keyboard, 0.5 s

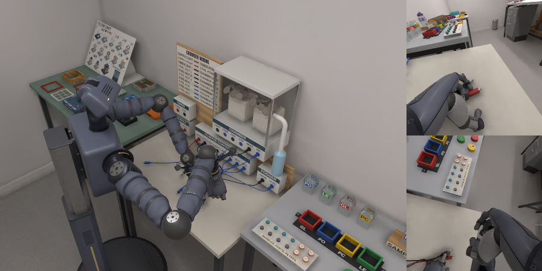R 66 1073 1028, -8 85 51, 42 50 -76, 9, tips 18 30 106, 18 64 108, 7 43 74, -10 40 66, -22 39 60. L -39 1332 1190, -25 90 -37, -82 1 57, 30, tips 16 -15 110, 16 -78 111, 6 -43 74, -10 -40 66, -21 -39 59. Base. Camera 2133, 1 61 79, 100 -1 0

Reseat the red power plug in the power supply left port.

L> a1 f3 s1 x30 thumb 4 -30 -18 index 5 27 -16 middle 0 0 -4 ring 0 0 -4 little 1 -1 -4
